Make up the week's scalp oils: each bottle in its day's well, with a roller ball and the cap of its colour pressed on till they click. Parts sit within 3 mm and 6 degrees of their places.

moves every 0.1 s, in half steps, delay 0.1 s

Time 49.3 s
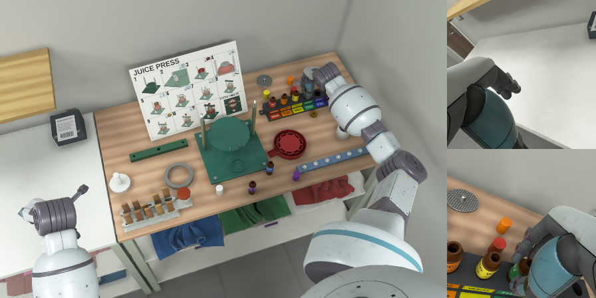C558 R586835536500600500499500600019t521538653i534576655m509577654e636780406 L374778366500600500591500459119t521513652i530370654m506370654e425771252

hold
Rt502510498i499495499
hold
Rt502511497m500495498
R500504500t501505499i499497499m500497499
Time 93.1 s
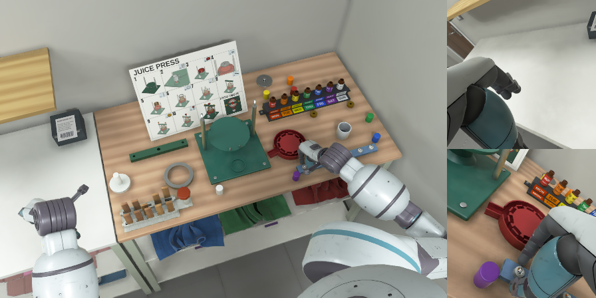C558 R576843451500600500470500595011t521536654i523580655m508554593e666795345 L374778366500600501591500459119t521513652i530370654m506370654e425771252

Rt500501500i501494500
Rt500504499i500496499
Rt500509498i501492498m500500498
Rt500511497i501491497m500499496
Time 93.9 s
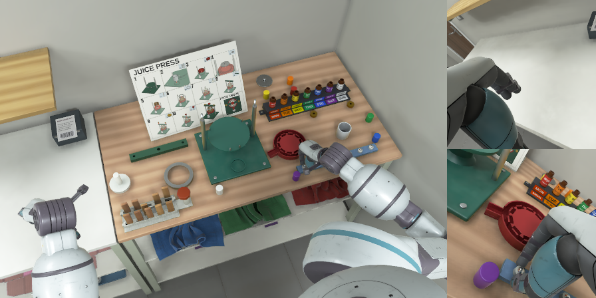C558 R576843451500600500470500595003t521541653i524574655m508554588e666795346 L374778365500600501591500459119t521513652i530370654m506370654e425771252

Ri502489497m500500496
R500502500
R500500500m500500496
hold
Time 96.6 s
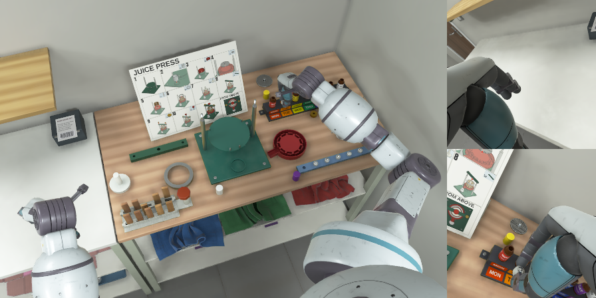C558 R555810508500600499480501598003t522542653i524574655m509556578e643776404 L374778366500600500591500459119t521514652i530370654m506370654e425771252

R474512572
R484522552502502500500
R492524528
R494516512
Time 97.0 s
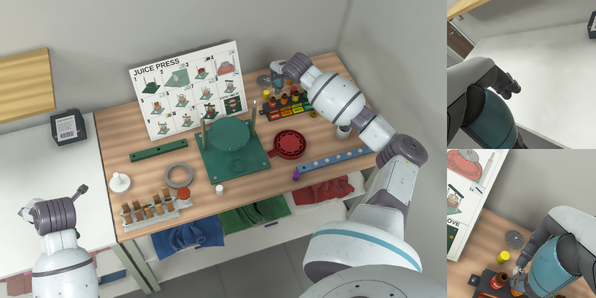C558 R550812523500600499482501598003t522542653i524574655m509556578e634769415 L374779366500600500591500459119t521514652i530370654m506370654e425771252

hold
hold
R500502500
hold
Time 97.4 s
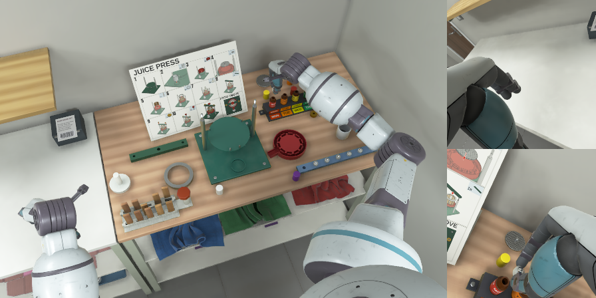C558 R549814525500600500482500598003t522542653i524574655m509556578e633769416 L374778366500600500591500459119t521514652i530370654m506370654e425771252

hold
hold
R500516500
R500532500
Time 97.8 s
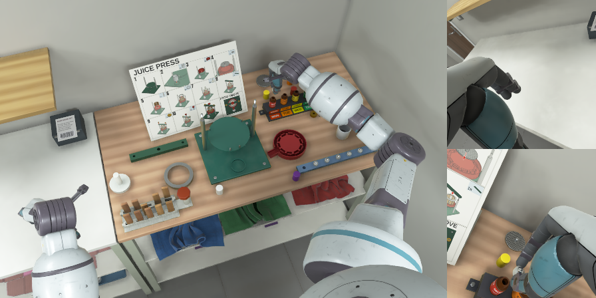C558 R549814525500600500482500598003t522542653i524574655m509556578e633769415 L374778366500600501591500459119t521514652i530370654m506370654e425771252

R502542500
R500536500
R500528500
R500520500
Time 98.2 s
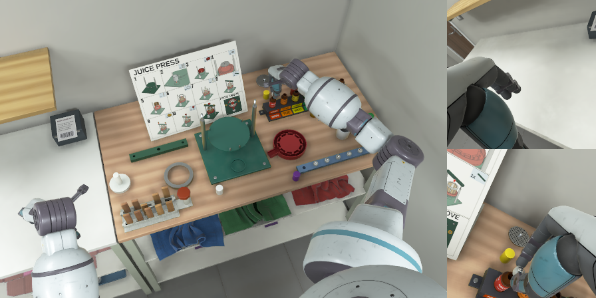C558 R549822525500600499482500598003t522542653i524574655m509556578e632772414 L374778366500600500591500459119t521514652i530370654m506370654e425771252

R500516500
R500514498
R500512500
R500510500t503511497
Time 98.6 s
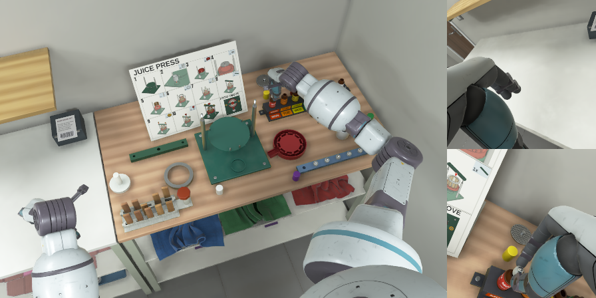C558 R549825525500600500482500598003t522542653i524574655m509556578e632773414 L374778365500600500591500459119t521514652i530370654m506370654e425771252

hold
hold
hold
hold
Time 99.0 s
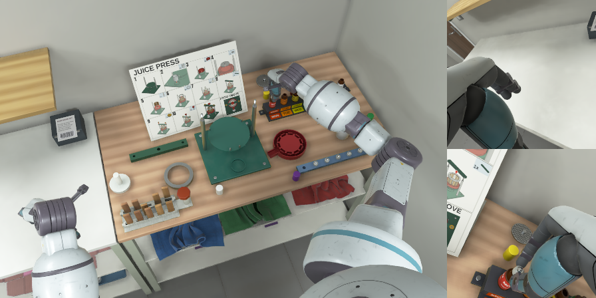C558 R549826525500600500482500598004t523542653i524574655m509556578e632773414 L374778366500600500591500459119t521514652i530370654m506370654e425771252

R500504500t501515495i502485495m500499501
R500506500t502526490i504474489m500499502
R500510500t504535485i507465484
R500512500t504535485i507465483m500501500
R500516500e500500500
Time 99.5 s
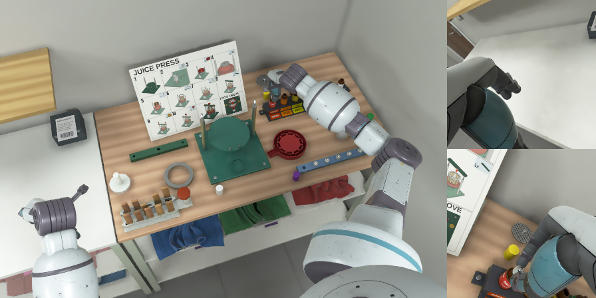C558 R549826525500600500482500598001t523543653i524574655m509555580e632773414 L374778365500600501591500459119t521514652i530370654m506370654e425771252

R502522500m500500499e502500498
R502524500
R502526500
hold
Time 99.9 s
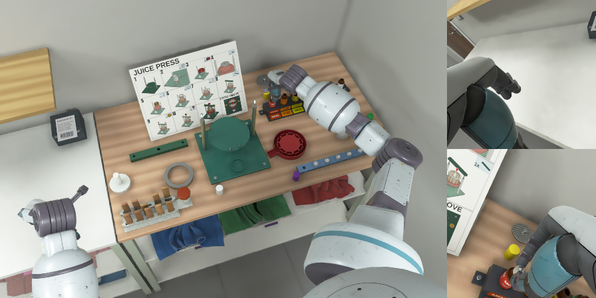C558 R549827525499600501482499598001t522543653i524574654m509556579e632773414 L374778365500600501591500459119t521514652i530370654m506370654e426771252

Rt504536485
hold
hold
R502510500t503530488i505471488
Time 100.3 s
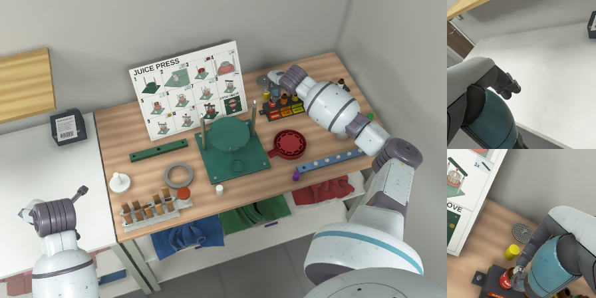C558 R549827525499600501482499598001t522543653i524574654m509556579e632773414 L374779365500600501591500459119t521514652i530370654m506370654e426771252

R502498500t502525490i504475490m500500499
R500486502t502522492i503478492
R498478500500500500500t501516495i501484495m500501498
R498480500t501514496i502486496m500501499
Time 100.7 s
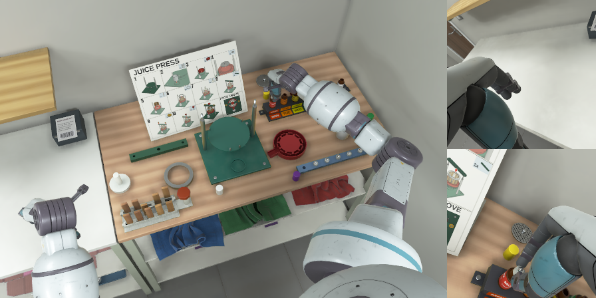C558 R549826525500600500482500598002t521543653i524574655m509556578e632773414 L374779366500600500591500459119t521514652i530370654m506370654e425771252

R500490498
Rt502514496m500500501
hold
hold
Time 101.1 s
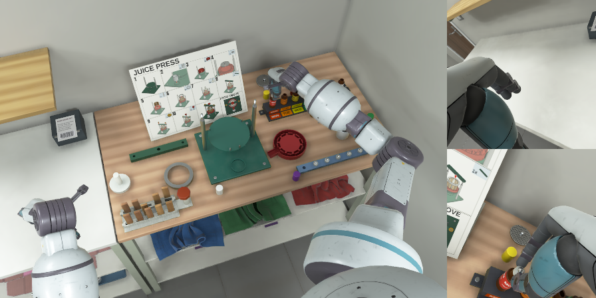C558 R549824525500600500482500598003t521542653i524574655m509556578e632772414 L374778365500600501591500459119t521514652i530370654m506370654e425771252

hold
hold
R500510498
R500520500t502511497i502489497
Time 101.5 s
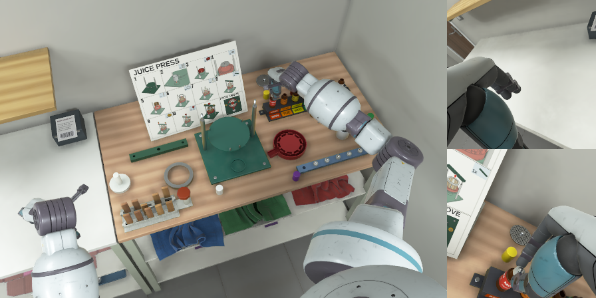C558 R549824525500600500482500598003t521542653i524574655m509556578e632772414 L374778365500600501591500459119t521514652i530370654m506370654e425771252

R502520500t501504499i501496499
Rt500499500i500501500
hold
Rt500499500i500501500
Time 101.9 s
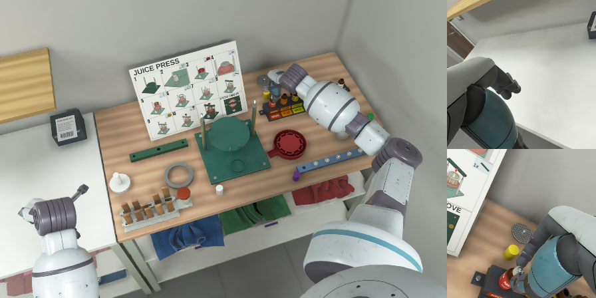C558 R549826525500600500482500598006t521540653i524576655m509556578e632773414 L374778366500600500591500459119t521514652i530370654m506370654e425771252

Ri500501500
Rt500497500i499503500
Rt500494499i499506499m500498503
Rt500495500m500499504
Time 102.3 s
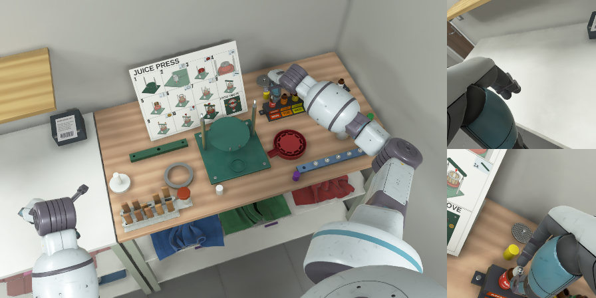C558 R549826525500600500482500598008t521538653i523578655m509556578e632773414 L374778366500600501591500459119t521514652i530370654m506370654e425771252

Rt500497500i500503500m500499509
R500498500i500501500m500499505
R500486500t500499500i500501500m500497506
R500468500t501500500i500499500m500498505
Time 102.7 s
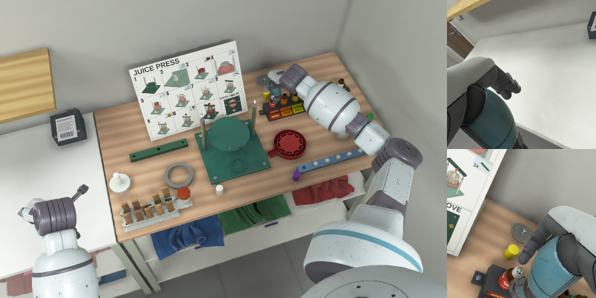C558 R549826525500600500482500598013t521534653i523582655m509554587e632773414 L374778366500600500591500459119t521514652i530370654m506370654e425771252

R504438496t501500500
R512418488500498500500t500501500i500499500e518480500
R528422474500496500500t499500500m500501502e530490486
R546444458e540508468
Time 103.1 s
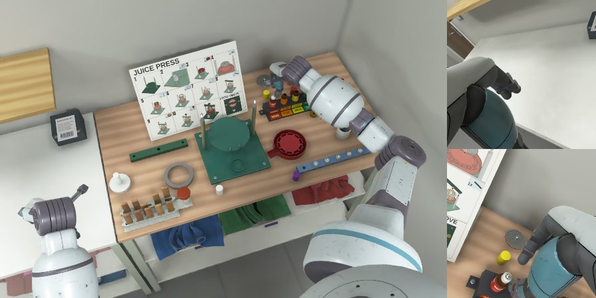C558 R552812522500600501481499598012t522534653i523581655m509553591e635770413 L374779366500600500591500459119t521514652i530370654m506370654e425771252

R564476440498496500500m500501502e552530444
R574498426498496500500m499501501e558544426
R578508416498496498500e562544416
R574498410500496500500e560540412
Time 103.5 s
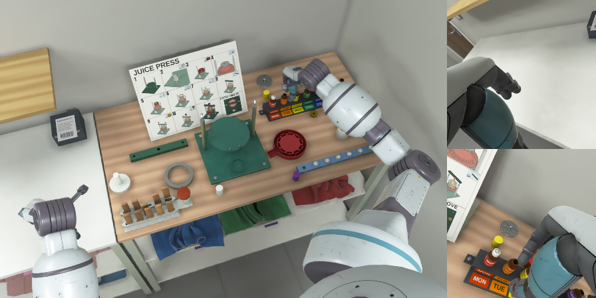C558 R565809509500600501479499598013t521534653i523581655m508554592e647778399 L374779366500600500591500459119t521514652i530370654m506370654e425771252

R570492404498494500500e560530412
R566492400
R556492398498494500500
R550500396
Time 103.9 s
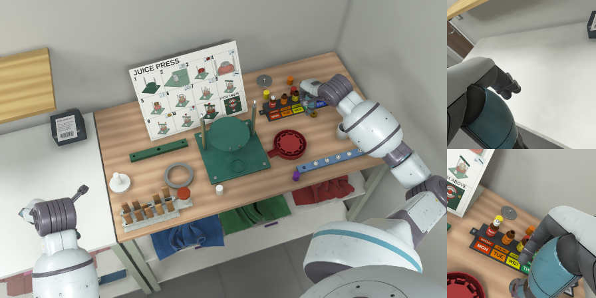C558 R577807492499600501476499597013t521534653i523581655m508554592e656783386 L374778365500600501591500459119t521514652i530370654m506370654e425771252

R544514392498494498500
R534526392
R522544394498496500500
R512558400498496500500e526520398
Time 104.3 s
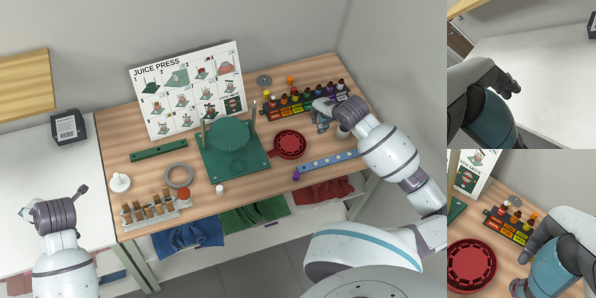C558 R586811469500600501473499596013t521534653i523581655m508554592e665790360 L374778365500600501591500459119t521514652i530370654m506370654e425771252

R508572416e518520406
R504576436498498500500
R502570462498498502500
R500558480
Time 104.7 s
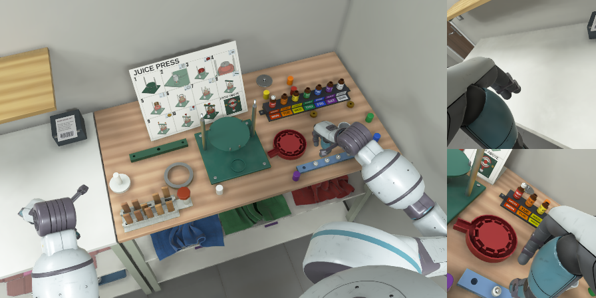C558 R587825455500600501471499596013t521534653i523581655m508554592e667794344 L374778365500600501591500459119t521514652i530370654m506370654e425771252

R500538494
R500522498
hold
hold
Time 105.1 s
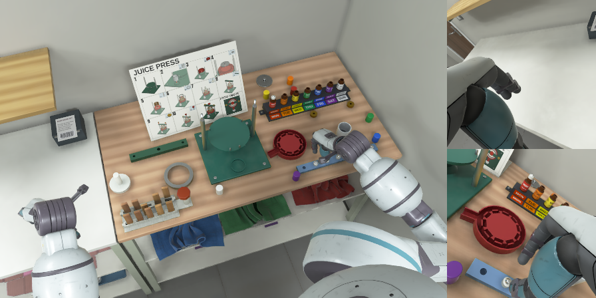C558 R587830454500600500470500596013t521534653i523581655m508554592e667796341 L374778366500600500591500459119t521514652i530370654m506370654e425771252

R500500500
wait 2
R502516502
R504532502
R504546502
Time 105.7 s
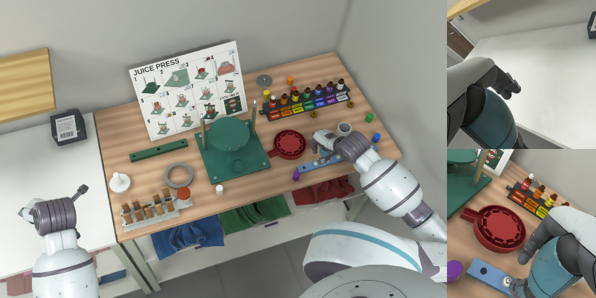C558 R587831454500600500470500596013t521534653i523581655m508554592e666796341 L374778366500600501591500459119t521514652i530370654m506370654e425771252

R502548502500500500500
R500544500
R500534500
R500522500
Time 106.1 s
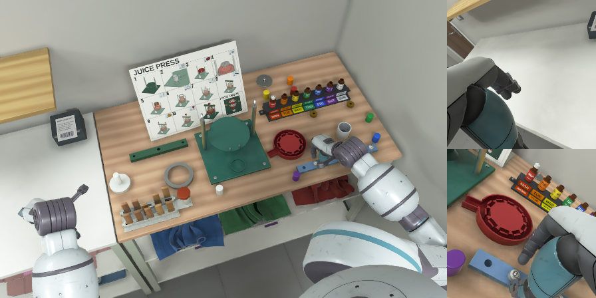C558 R588840454500600500470500596013t521534653i523581655m508554592e665799339 L374778366500600500591500459119t521514652i530370654m506370654e425771252

R500514500
hold
hold
Rt500502500i500499500
